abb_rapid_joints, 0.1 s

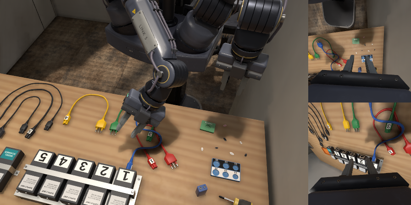R joints -46 73 -4 58 -48 72 50, 552 117 136, 41 -40 -82, -16 85 -49, 37. L joints 8 4 -6 108 -21 64 -6, 366 351 242, 0 0 -100, 0 100 0, 34. Torso joints 536. Camera 865 347 739, -57 -26 -78, -42 91 0
T_ROB_R: MoveAbsJ [-46.4,73.4,-4.0,57.6,-48.1,71.6,49.7], vmax, fine, tool0;
T_ROB_R: g_MoveTo 37.4;
T_ROB_L: MoveAbsJ [8.4,4.3,-6.4,107.8,-21.0,64.3,-6.2], vmax, fine, tool0;
T_ROB_L: g_MoveTo 33.5;
Set_torso [536.2];

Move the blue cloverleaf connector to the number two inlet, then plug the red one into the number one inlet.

T_ROB_R: MoveAbsJ [-48.1,85.0,-6.6,45.0,-51.4,73.4,48.1], vmax, fine, tool0;
T_ROB_R: g_MoveTo 33.4;
